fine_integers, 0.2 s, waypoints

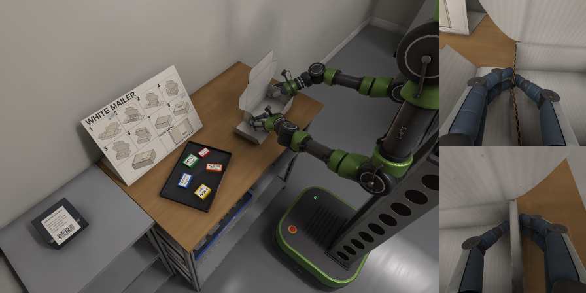R 583 -95 33, 75 13 -65, 11 -99 -6, 12, tips 0 -12 144, 12 18 147, -12 18 147. L 530 117 39, 87 4 -49, 5 -100 1, 0, tips 0 7 144, 12 -7 146, -12 -7 146. Base. Camera 92 851 929, 40 -46 -79, -75 -66 1
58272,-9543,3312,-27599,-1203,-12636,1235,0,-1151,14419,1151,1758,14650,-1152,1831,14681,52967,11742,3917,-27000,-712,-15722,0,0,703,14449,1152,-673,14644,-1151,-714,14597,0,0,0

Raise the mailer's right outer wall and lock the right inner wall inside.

58288,-9537,3005,-27498,-1114,-12539,0,0,-480,14106,1151,1174,14432,-1152,1142,14482,53045,11769,3407,-26927,-683,-15762,0,0,-1400,13333,1151,1260,13659,-1151,993,13696,3,6,1
